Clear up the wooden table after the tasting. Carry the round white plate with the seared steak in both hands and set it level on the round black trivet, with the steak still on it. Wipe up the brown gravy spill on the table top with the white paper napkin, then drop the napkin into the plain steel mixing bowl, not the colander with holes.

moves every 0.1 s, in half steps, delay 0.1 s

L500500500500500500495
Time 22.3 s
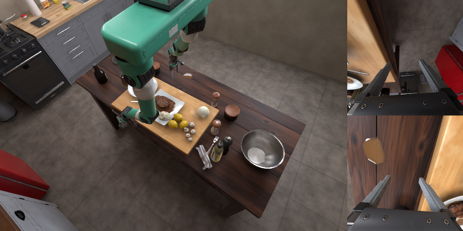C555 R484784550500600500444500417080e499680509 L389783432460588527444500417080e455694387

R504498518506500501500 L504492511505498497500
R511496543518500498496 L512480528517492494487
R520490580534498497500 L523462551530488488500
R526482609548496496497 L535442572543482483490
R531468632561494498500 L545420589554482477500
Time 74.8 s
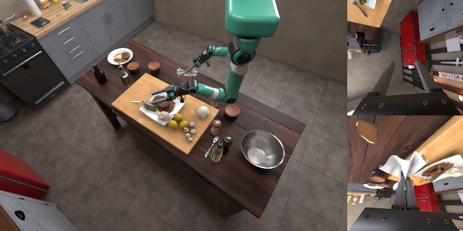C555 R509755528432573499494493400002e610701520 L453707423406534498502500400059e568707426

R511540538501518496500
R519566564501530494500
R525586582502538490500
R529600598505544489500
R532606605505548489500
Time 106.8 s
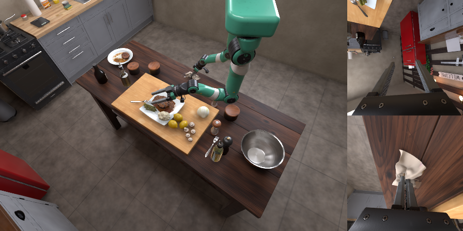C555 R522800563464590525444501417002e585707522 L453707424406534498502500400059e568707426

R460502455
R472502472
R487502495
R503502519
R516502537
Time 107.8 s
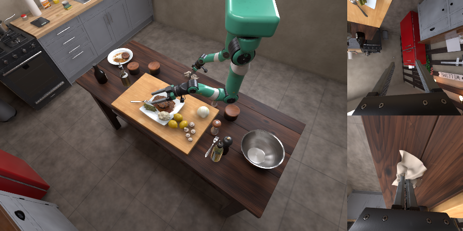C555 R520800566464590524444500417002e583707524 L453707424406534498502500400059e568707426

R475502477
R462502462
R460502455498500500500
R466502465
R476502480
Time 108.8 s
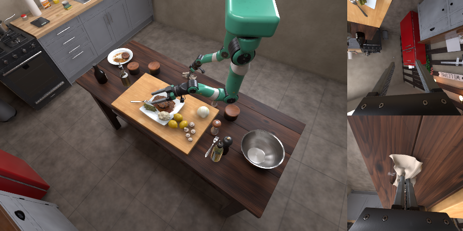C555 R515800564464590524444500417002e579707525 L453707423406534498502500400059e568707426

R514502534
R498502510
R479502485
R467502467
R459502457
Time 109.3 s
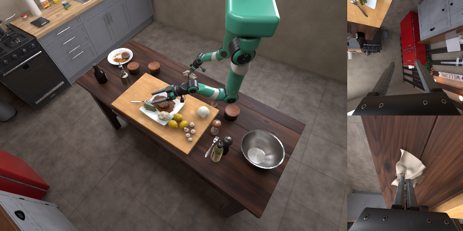C555 R516800568465590525444501417002e579707526 L453707424406534498502500400059e568707426

R460500453
R462496453499500504500
R470484464504500509500
R481472479510500517500
R491460487515500522500
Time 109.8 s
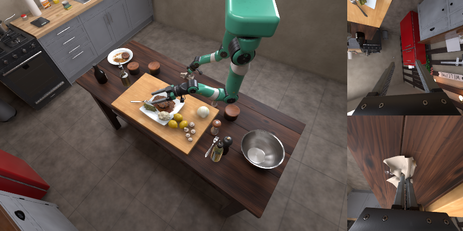C555 R508798559463589526443500418002e577707526 L453707424406534498502500400059e568707426

R498456485517500525500
R501456463514500520500
R503458437509498515500
R505464415
R504470408
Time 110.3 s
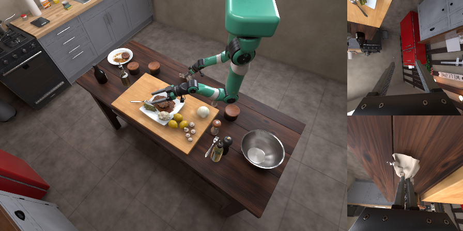C555 R508790552452581534444501417002e587707523 L453707424406534498502500400059e568707426

R504478419501500502500
R503484437
R502492459
R501496480
hold
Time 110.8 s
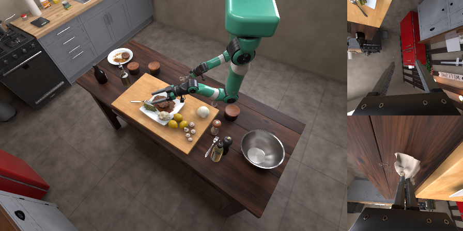C555 R509786539450580535444501417002e591706526 L453707424406534498502500400059e568707426

hold
hold
hold
hold
hold
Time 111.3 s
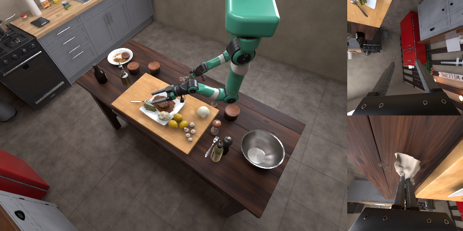C555 R509786538450580534444501417002e591706527 L453707424406534498502500400059e568707426

R500506525
R500512549
R501518581498500501500
R501522595
R500532591
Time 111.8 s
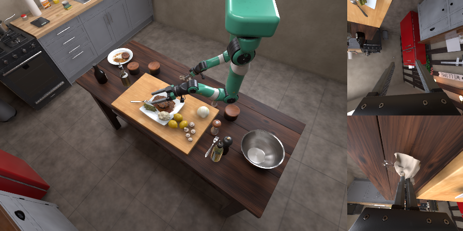C555 R509788546450580533444500417002e591706525 L453707424406534498502500400059e568707426

R501540572
R499548545500500498500
R499550522499500496500
R497540503496502493500
R494526492493502488500
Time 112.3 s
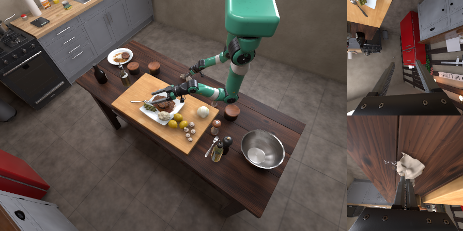C555 R509797558451581533444499417002e584707524 L453707424406534498502500400059e568707426

R491514487491500485500
R489508485489500485500
R489506485489500485500
R491504485489500485500
R498504493489500485500
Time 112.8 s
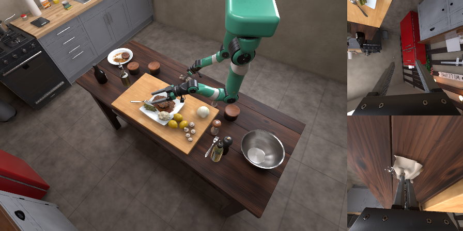C555 R507799555459587528443500418002e578707525 L453707424406534498502500400059e568707426

R504504501491500487500
R515504514
R527504525
R536502536499500498500
R539502534
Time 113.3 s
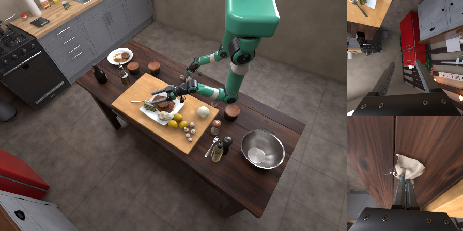C555 R508800557464590523444499417002e576707526 L453707424406534498502500400059e568707426

R525502515
R507502489
R492504467
R486502457
R493502471
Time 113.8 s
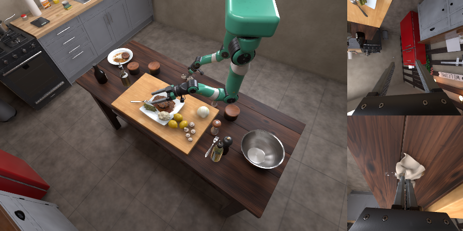C555 R511800557465590524444500417002e579707526 L453707424406534498502500400059e568707426

R508502492
R523502514
R531502526
R529502524
R521502514
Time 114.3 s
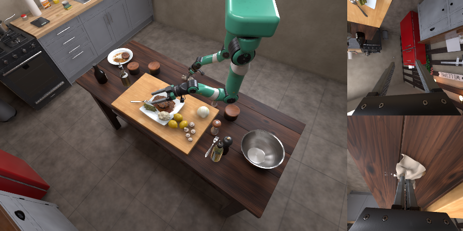C555 R513800557464591523444499417002e580707525 L453707424406534498502500400059e568707426

R508502492
R496502474
R490502467
R493502469
R506502491
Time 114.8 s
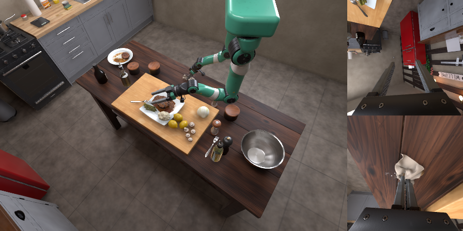C555 R514800555465591524444500417002e582707524 L453707424406534498502500400059e568707426

R520502511
R532502529
R535502531
R521502514
R505502489
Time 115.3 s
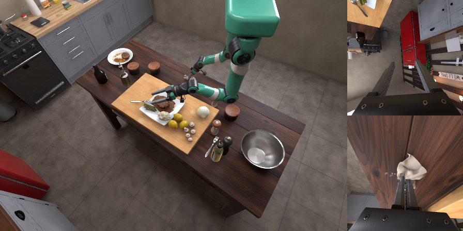C555 R518800557464591523444499417002e584707523 L453707424406534498502500400059e568707426

R491502469
R485502459
R495502472
R506502491
R521502514
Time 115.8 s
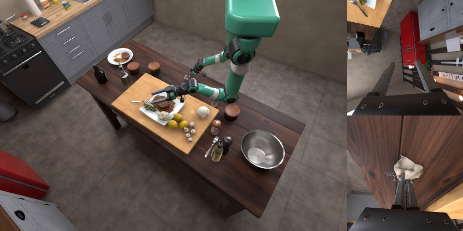C555 R517800553465590524444500417002e585707523 L453707424406534498502500400059e568707426

R531502526
R529502524
R521502514
R508502492
R496502474
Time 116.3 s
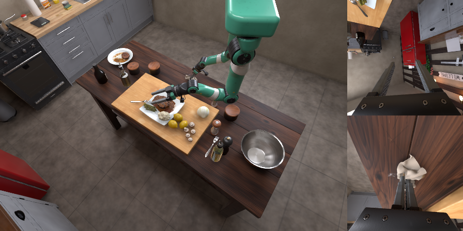C555 R521800556464590523444499417002e587707522 L453707424406534498502500400059e568707426

R490502467
R489502468
R493502478
hold
hold
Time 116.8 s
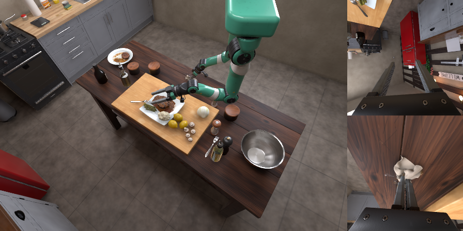C555 R520800551465590524444500417002e588707523 L453707424406534498502500400059e568707426

hold
hold
R510502511
R521502524
R530502536
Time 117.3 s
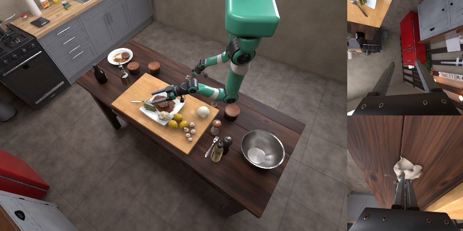C555 R520800551464591523444499417002e588707523 L453707423406534498502500400059e568707426

R532502539
R514502518
R493502494
R476502473
R467502465
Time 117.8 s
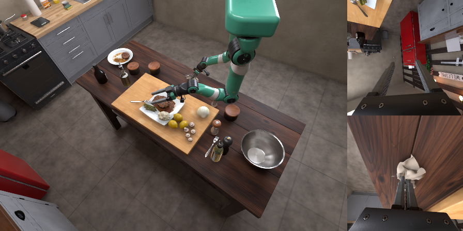C555 R523800555465591524444500417002e589706521 L453707424406534498502500400059e568707426

R475502477
R486502497
R501502519
R508502533
R506502532
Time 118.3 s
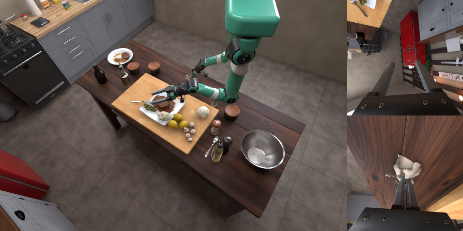C555 R520800553465591523444499417002e588707522 L453707423406534498502500400059e568707426

R501502521
R488502499
R478502482
R469502474
R469502474
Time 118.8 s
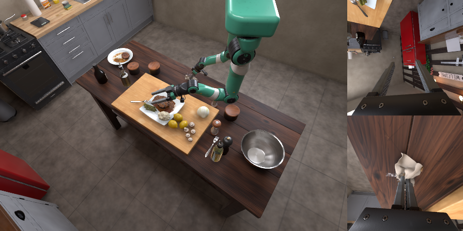C555 R519800555465591524444500417002e586707523 L453707424406534498502500400059e568707426

R483502494
R500502518
R514502536
R516502543
R504502524502500500500
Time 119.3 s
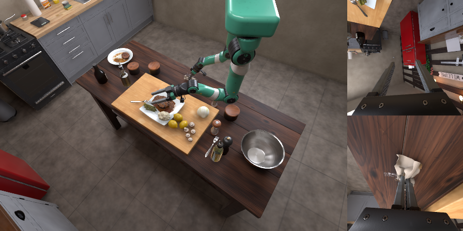C555 R517800556464591523444499417002e584707523 L453707423406534498502500400059e568707426

R486502497
R473502477
R465502469
R472502479
R486502497
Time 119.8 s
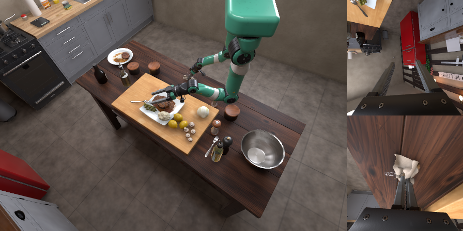C555 R514800554465590524444500417002e583707524 L453707424406534498502500400059e568707426

R500502516
R509502531
R506502532
R502502523
R487502501
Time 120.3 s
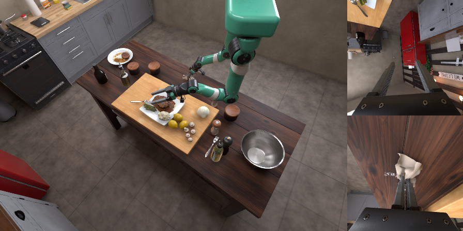C555 R514800558464590523444499417002e581707524 L453707423406534498502500400059e568707426

R477502484
R467502473
R470502472
R485502492500500502500
R500502516
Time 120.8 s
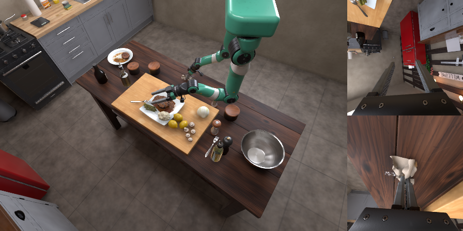C555 R510800555465590524444500417002e579707525 L453707424406534498502500400059e568707426

R513502538
R516502545
R504502524
R488502497
R473502475
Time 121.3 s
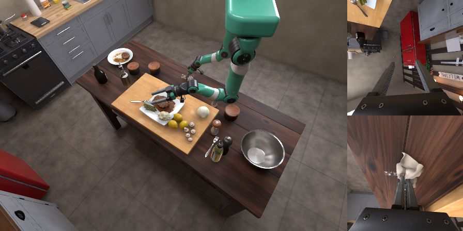C555 R511800560464590523444499417002e578707526 L453707424406534498502500400059e568707426

R466500465501500502500
R466494465503500505500
R472486470504500509500
R480472481509500515500
R491460485512500519500
